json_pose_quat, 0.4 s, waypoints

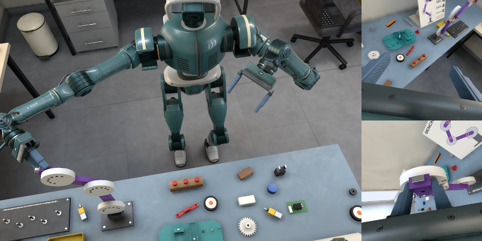R 559 -590 415, 72 59 -36, 2 -54 -84, 34. L 418 116 451, 50 -67 -55, -76 -64 8, 110. Base. Camera 1014 -142 1308, -54 3 -84, 13 99 -5
{"right": {"position": [0.559, -0.590, 0.415], "rotation": [0.444, -0.807, 0.177, -0.348], "gripper": 0.034}, "left": {"position": [0.418, 0.116, 0.451], "rotation": [0.231, 0.807, -0.355, 0.412], "gripper": 0.110}, "base": [0.000, 0.000, 0.000]}

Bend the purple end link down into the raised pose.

{"right": {"position": [0.559, -0.557, 0.374], "rotation": [0.531, -0.760, 0.212, -0.309], "gripper": 0.000}, "base": [0.000, 0.000, 0.001]}
